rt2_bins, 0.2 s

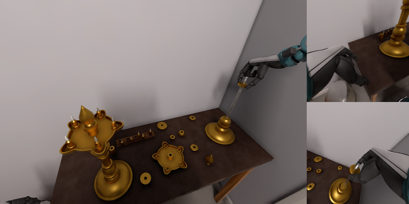R 501 -542 335, 4 32 -95, 99 -13 0, 20, tips 16 22 124, 15 69 125, 6 45 63. L 363 305 82, -1 -49 -87, -100 2 0, 48, tips 15 -4 125, 15 -90 126, 6 -44 74. Base. Head -18 38. Camera 161 -26 609, 75 -24 -62, -31 -95 0

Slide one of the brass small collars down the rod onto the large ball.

0 128 128 102 134 127 128 242 128 128 128 128 128 128 128 128 128 128 128 128 128 128 128 128 128 128 128 128 128 128 128 128 128 128 128 128 128 128
